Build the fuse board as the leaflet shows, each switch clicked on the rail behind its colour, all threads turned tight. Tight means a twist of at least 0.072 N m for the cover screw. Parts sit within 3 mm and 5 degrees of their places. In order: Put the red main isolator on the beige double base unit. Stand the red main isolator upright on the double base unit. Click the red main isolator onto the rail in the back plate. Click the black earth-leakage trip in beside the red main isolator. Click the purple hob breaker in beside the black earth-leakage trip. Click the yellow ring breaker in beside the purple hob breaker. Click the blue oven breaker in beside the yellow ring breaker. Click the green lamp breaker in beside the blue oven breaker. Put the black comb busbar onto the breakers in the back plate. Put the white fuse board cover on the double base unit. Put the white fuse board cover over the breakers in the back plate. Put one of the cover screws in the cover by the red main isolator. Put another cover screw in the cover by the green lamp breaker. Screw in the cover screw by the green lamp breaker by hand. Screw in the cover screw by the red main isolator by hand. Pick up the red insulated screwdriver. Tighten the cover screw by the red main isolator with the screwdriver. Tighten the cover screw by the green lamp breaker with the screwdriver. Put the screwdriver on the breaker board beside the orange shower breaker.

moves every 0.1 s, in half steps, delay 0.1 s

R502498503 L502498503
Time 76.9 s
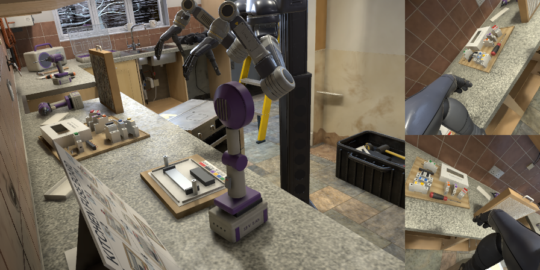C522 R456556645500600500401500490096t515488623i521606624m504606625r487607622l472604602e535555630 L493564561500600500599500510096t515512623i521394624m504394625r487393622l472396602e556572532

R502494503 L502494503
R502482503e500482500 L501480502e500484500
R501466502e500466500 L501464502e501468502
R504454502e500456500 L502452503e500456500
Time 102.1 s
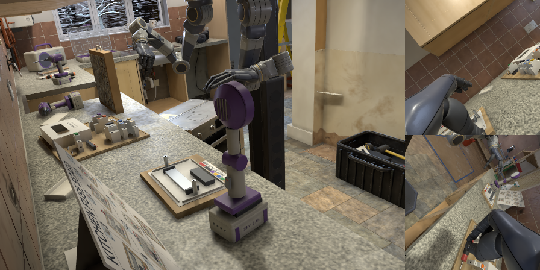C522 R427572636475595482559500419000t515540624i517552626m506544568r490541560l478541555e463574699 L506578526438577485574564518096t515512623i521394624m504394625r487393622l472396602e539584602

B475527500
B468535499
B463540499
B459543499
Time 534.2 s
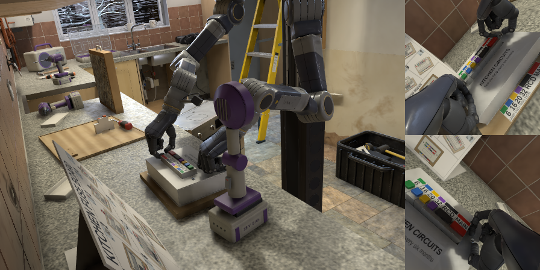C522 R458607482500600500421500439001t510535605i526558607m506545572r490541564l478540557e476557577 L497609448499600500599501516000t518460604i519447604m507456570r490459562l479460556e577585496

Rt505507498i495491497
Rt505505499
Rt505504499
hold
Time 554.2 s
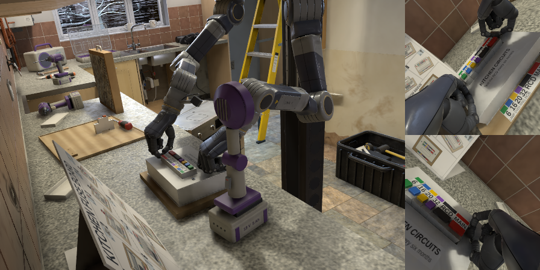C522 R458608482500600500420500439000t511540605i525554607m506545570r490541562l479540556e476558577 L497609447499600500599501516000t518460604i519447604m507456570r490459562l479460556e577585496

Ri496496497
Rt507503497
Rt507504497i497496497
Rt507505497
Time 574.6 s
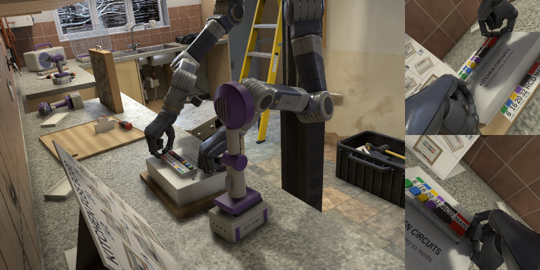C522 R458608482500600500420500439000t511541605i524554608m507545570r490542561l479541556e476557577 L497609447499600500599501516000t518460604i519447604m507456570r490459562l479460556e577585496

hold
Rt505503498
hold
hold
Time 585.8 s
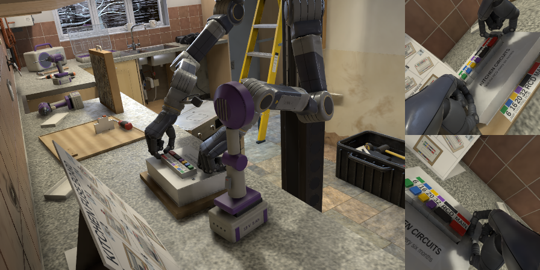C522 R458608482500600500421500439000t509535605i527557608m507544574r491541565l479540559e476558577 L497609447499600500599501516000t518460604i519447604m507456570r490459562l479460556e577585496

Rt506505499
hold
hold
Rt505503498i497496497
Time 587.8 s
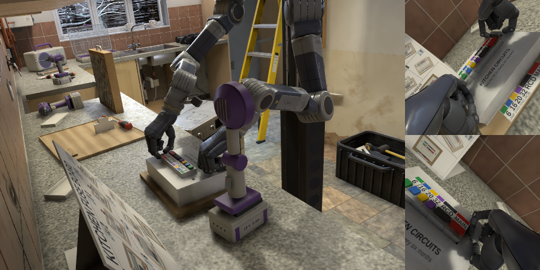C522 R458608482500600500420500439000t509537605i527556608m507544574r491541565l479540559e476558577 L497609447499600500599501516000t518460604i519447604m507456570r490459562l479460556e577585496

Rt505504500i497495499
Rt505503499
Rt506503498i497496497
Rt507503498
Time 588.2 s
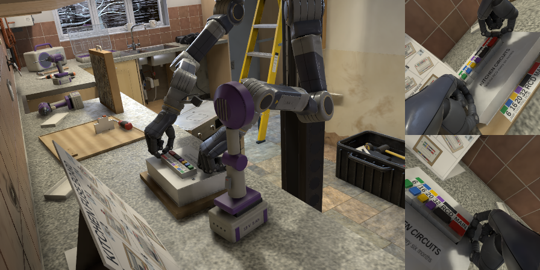C522 R458608482500600500421500439000t511539606i525554609m507544574r491541565l479540559e476558577 L497609447499600500599501516000t518460604i519447604m507456570r490459562l479460556e577585496

Ri497496497
Rt507504497i497495497
Rt507505497
Rt507505497
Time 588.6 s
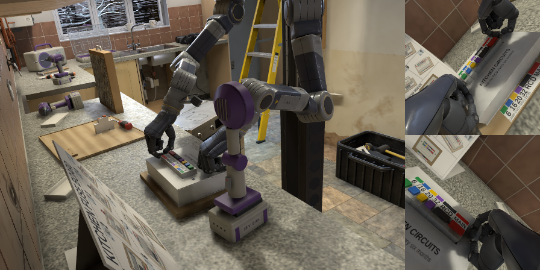C522 R458608482500600500420500439000t513538606i522555608m507544574r491541565l479540559e476558578 L497609447499600500599501516000t518460604i519447604m507456570r490459562l479460556e577585496

hold
Rt502498499i499502500
Rt502497499i499505500
Ri499505500
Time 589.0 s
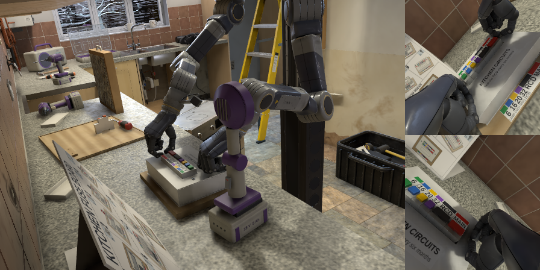C522 R458608482500600500420500439000t518536606i519555608m507544574r491541565l479540559e476558578 L497609447499600500599501516000t518460604i519447604m507456570r490459562l479460556e577585496

Rt497498500i502503500
Rt492500500i506500500
Rt490501500i509498500
Rt492503500i506497500
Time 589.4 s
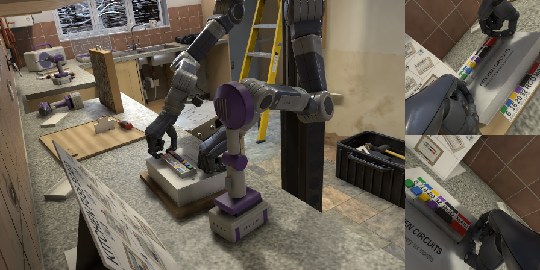C522 R458608482500600500421500439003t516534605i521559608m507544574r491541565l479540559e476558577 L497609447499600500599501516000t518460604i519447604m507456570r490459562l479460556e577585496

Rt497504500i502496500
Rt503506500i498493499
Rt506507499i496492498
Rt506505499
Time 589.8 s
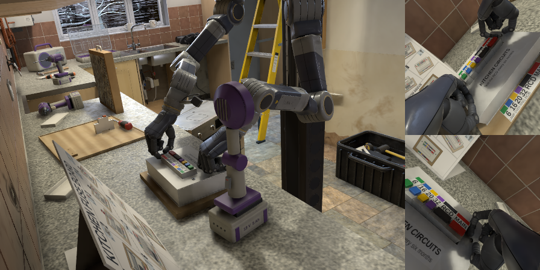C522 R458608482500600500420500439000t510538605i526555608m507544574r491541565l479540559e476558577 L497609447499600500599501516000t518460604i519447604m507456570r490459562l479460556e577585496

Ri497495498
hold
Rt506503498i496496497
Rt507503497
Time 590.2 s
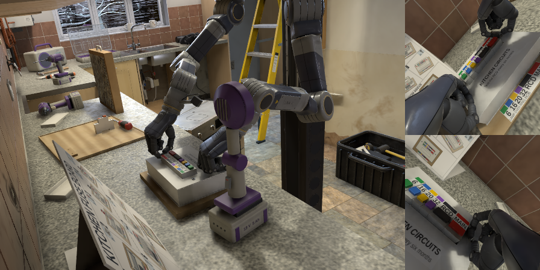C522 R458608482500600500421500439000t511539606i525554609m507544574r491541565l479540559e476558577 L497609447499600500599501516000t518460604i519447604m507456570r490459562l479460556e577585496

Ri496496497
Rt507505497i497495497
Rt506506497
hold
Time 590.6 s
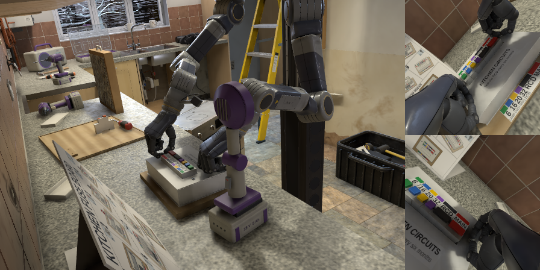C522 R458608482500600500421500439000t516537606i519555608m507544574r491541565l479540559e476558578 L497609447499600500599501516000t518460604i519447604m507456570r490459562l479460556e577585496

Rt503499500i500501500
Rt503498499i499504500
Rt502497499i499505500
Rt499497500i501504500
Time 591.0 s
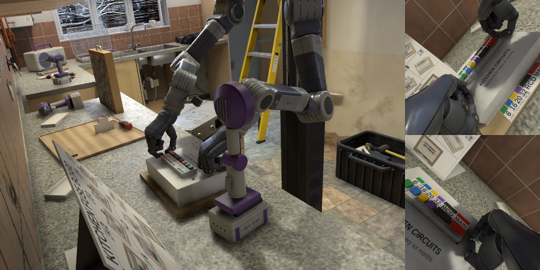C522 R458608482500600500421500439000t519536605i518557608m507544574r491541565l479540559e476558577 L497609447499600500599501516000t518460604i519447604m507456570r490459562l479460556e577585496

Rt495499500i505502500
Rt491501500i508499500
Rt491502500i508497500
Rt495503500i504496500
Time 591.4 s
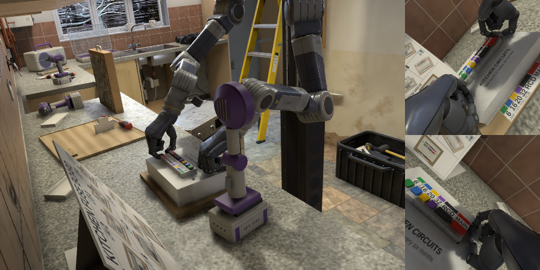C522 R458608482500600500421500439002t512535605i525559608m507544574r491541565l479540559e476558577 L497609447499600500599501516000t518460604i519447604m507456570r490459562l479460556e577585496

Rt500505499i499494499
Rt504507498i496492498
Rt505507498i495492497
Rt505504499i497495498
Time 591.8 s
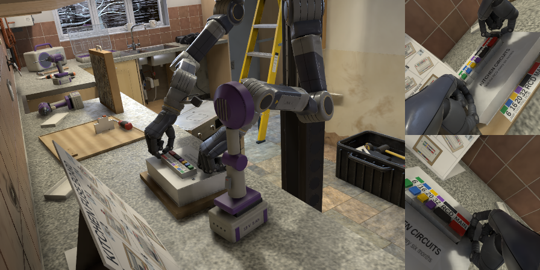C522 R458608482500600500420500439000t511540604i525553607m507544574r491541565l479540559e476558577 L497609447499600500599501516000t518460604i519447604m507456570r490459562l479460556e577585496

hold
Ri497496497
Rt506502499
hold
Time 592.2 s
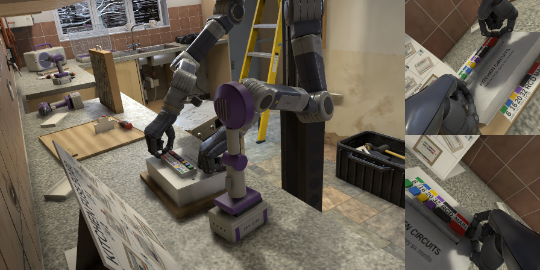C522 R458608482500600500421500439000t511540605i524554608m507544574r491541565l479540559e476558577 L497609447499600500599501516000t518460604i519447604m507456570r490459562l479460556e577585496

hold
Rt506503498i498496498
hold
Rt506503498
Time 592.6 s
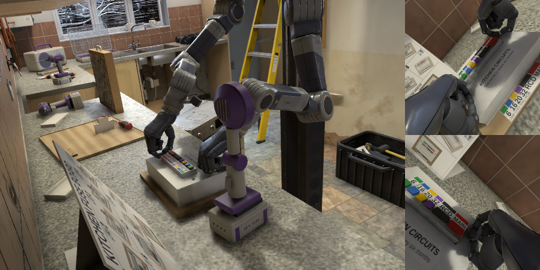C522 R457608482500600500420500439000t513539605i521554607m507544574r491541565l479540559e476558578 L497609447499600500599501516000t518460604i519447604m507456570r490459562l479460556e577585496

Rt502496500i500503500
Rt502495500i501506501
R508500497t501495500i502506501
Rt499496501i503503500
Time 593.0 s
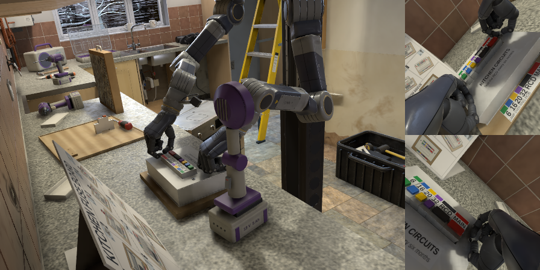C522 R457608482500600500420500440000t513538604i521557607m507544574r491541565l479540559e476558578 L497609447499600500599500516000t518460604i519447604m507456570r490459562l479460556e577585496

R502498499500500500500t495500501i505499500
Rt494501500i505497500
Rt496502500i503496500
Rt500504499i500495499
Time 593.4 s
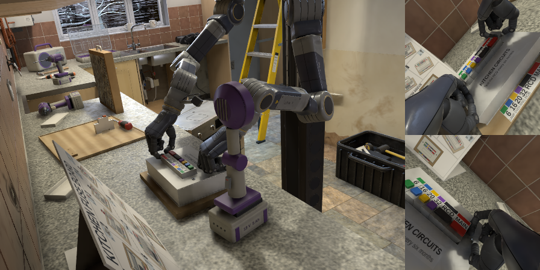C522 R458608482500600500421500439000t509535605i527558608m507544574r491541565l479540559e476558577 L497609447499600500599501516000t518460604i519447604m507456570r490459562l479460556e577585496

R503500501t504506499i497493498
Rt506507498i495492497
Rt505504499
hold
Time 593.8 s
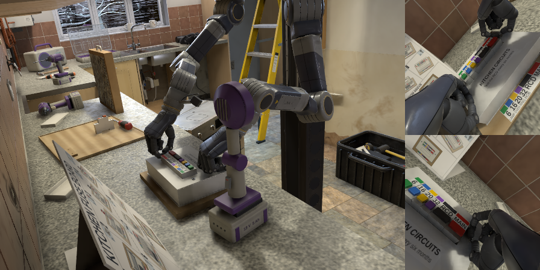C522 R458608482500600500420500439000t511540605i525553608m507544574r491541565l479540559e476558578 L497609447499600500599501516000t518460604i519447604m507456570r490459562l479460556e577585496

hold
Rt505503499i497496498
hold
Rt505503498
Rt505503498
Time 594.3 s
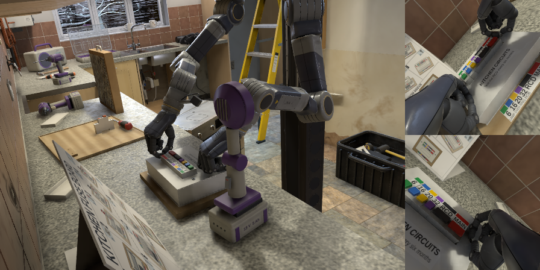C522 R458608482500600500421500439000t512540606i523554608m507544574r491541565l479540559e476558578 L497609447499600500599501516000t518460604i519447604m507456570r490459562l479460556e577585496

Rt505503498
hold
Rt501497500i500502500
Rt500496500i501504500
Rt500495500i502505500
Rt499496500i503503500
Rt497499500i503500500
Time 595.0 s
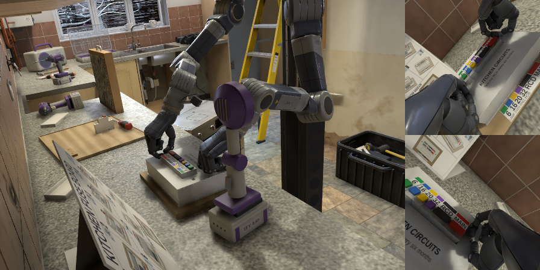C522 R458608482500600500421500439000t512536605i524557608m507544574r491541565l479540559e476558578 L497609447499600500599501516000t518460604i519447604m507456570r490459562l479460556e577585496

Rt496501500i503498500
hold
Rt499503500i500497500
Rt503505499i497495498
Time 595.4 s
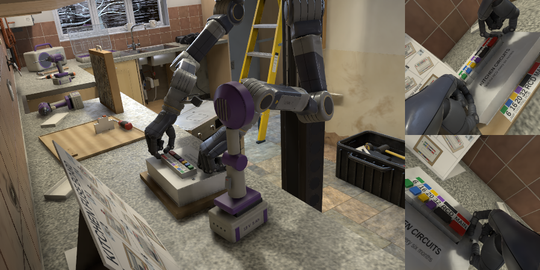C522 R458608482500600500421500439000t509535605i527557608m507544574r491541565l479540559e476558578 L497609447499600500599501516000t518460604i519447604m507456570r490459562l479460556e577585496

Rt505507498i495492497
Rt506505499
hold
Ri498495498
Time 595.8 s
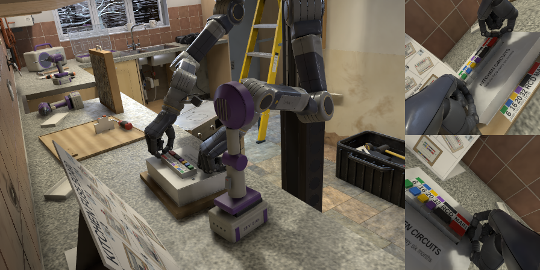C522 R458608482500600500421500439000t511540605i525554608m507544574r491541565l479540559e476558578 L497609447499600500599501516000t518460604i519447604m507456570r490459562l479460556e577585496

hold
hold
Rt505503498
Ri497496497
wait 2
Rt501499500i501500500
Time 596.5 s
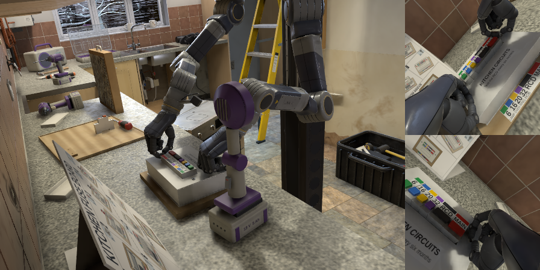C522 R458608482500600500421500439000t512540605i523554608m507544574r491541565l479540559e476558578 L497609447499600500599501516000t518460604i519447604m507456570r490459562l479460556e577585496

Rt499497500i502502500
Rt498496500i503504500
Ri503503500
Rt498498500
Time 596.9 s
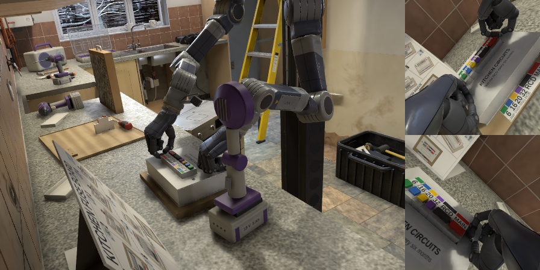C522 R458608482500600500421500439000t511537605i525556608m507544574r491541565l479540559e476558578 L497609447499600500599501516000t518460604i519447604m507456570r490459562l479460556e577585496

Rt498500500i502500500
Rt498500500
Rt499501500i500498500
Rt502504499i498496499
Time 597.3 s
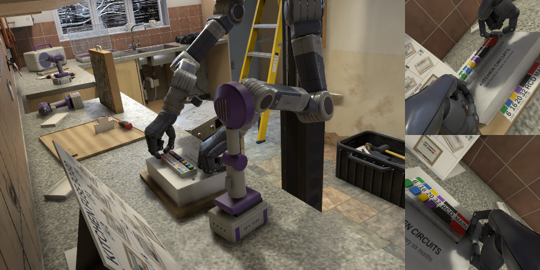C522 R458608482500600500421500439000t509536605i527557608m507544574r491541565l479540559e476558578 L497609447499600500599501516000t518460604i519447604m507456570r490459562l479460556e577585496

Rt505506499i496493498
Rt506507498i496492497
Rt505504499i497495498
hold
